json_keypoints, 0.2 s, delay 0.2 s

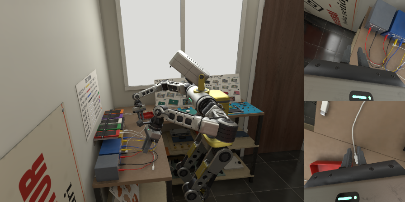R 454 -342 29, -15 26 -96, 87 50 0, 17. L 447 370 205, 43 6 -90, 14 -99 0, 21. Base. Camera 448 1152 740, -6 -94 -34, -99 8 -6
{"right": {"points": [472.0, -372.5, 144.1, 438.4, -350.8, 29.5, 470.1, -332.6, 29.5]}, "left": {"points": [395.5, 363.1, 313.4, 449.8, 350.0, 205.3, 444.1, 390.1, 205.2]}, "base": [0.0, 0.0, 0.000]}

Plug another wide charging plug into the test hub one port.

{"right": {"points": [471.7, -372.7, 130.5, 438.3, -351.0, 15.9, 470.0, -332.8, 15.8]}, "left": {"points": [395.2, 363.2, 313.6, 449.5, 350.0, 205.5, 443.7, 390.2, 205.3]}}
